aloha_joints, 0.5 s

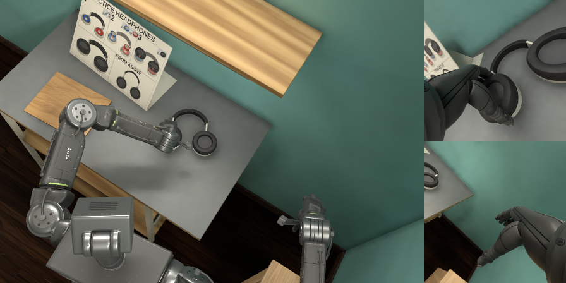R joints 36 114 -15 117 106 -65 20, 401 -415 1188, 0 0 -100, 100 0 0, 81, tips 13 -10 103, 18 89 104, 3 90 105, -11 90 102, -24 88 86. L joints 98 22 -119 97 55 -71 109, 566 84 906, -1 0 -100, -93 -36 0, 81, tips 12 12 103, 18 -90 103, 3 -92 104, -11 -90 102, -23 -86 87. Torso joints 728. Base. Camera -41 -186 2341, 42 8 -91, 41 -90 11
[1.707, 0.382, -2.081, 1.699, 0.962, -1.240, 1.910, 1.00, 0.012, 0.012, 0.103, 0.018, -0.090, 0.103, 0.003, -0.092, 0.104, -0.011, -0.090, 0.102, -0.023, -0.086, 0.087, 0.620, 1.987, -0.262, 2.037, 1.843, -1.142, 0.357, 1.00, 0.013, -0.010, 0.103, 0.018, 0.089, 0.104, 0.003, 0.090, 0.105, -0.011, 0.090, 0.102, -0.024, 0.088, 0.086, 0.728, 0.000, 0.000, 0.000]

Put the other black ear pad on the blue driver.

[1.688, 0.375, -2.091, 1.683, 0.944, -1.226, 1.920, 0.93, 0.011, -0.004, 0.106, 0.017, -0.083, 0.105, 0.004, -0.086, 0.105, -0.010, -0.086, 0.103, -0.024, -0.086, 0.086, 0.620, 1.985, -0.271, 2.041, 1.836, -1.135, 0.360, 1.00, 0.013, -0.010, 0.103, 0.018, 0.089, 0.104, 0.003, 0.090, 0.105, -0.011, 0.090, 0.102, -0.024, 0.088, 0.086, 0.731, 0.000, 0.000, 0.000]
